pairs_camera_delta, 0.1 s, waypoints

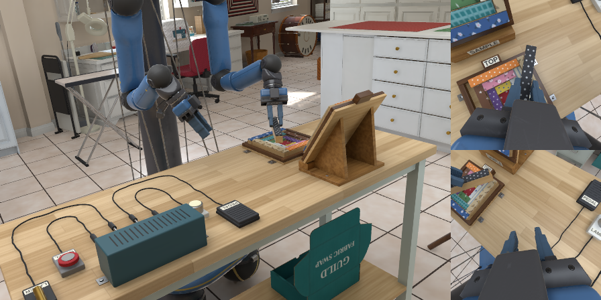R -63 -60 1345, 63 75 21, -13 37 -92, 37. L 180 -97 1501, 5 98 -21, -100 6 4, 23. Camera 585, -8 -93 -36

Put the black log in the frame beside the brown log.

R: position x=+0 y=-1 z=+0 rotation rx=+0.2 ry=-0.5 rz=-0.2 | L: position x=+40 y=-15 z=+29 rotation rx=-1.0 ry=-12.2 rz=-4.7 grip=-22
